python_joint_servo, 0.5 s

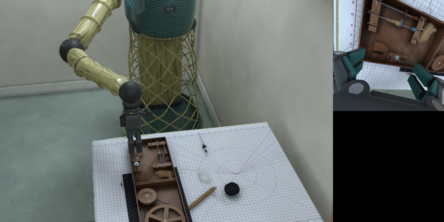R joints 66 36 118 74 62 87 -57, 948 -278 77, 20 0 -98, 98 -1 20, 112. Torso joints 637. Camera 2180 -366 1211, -78 14 -62, 17 99 1
arm.servo_j([1.151, 0.631, 2.057, 1.297, 1.074, 1.516, -1.001])
arm.gripper.move(0.112)
torso.move(0.637)

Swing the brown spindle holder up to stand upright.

arm.servo_j([1.149, 0.577, 2.023, 1.197, 1.093, 1.505, -1.049])
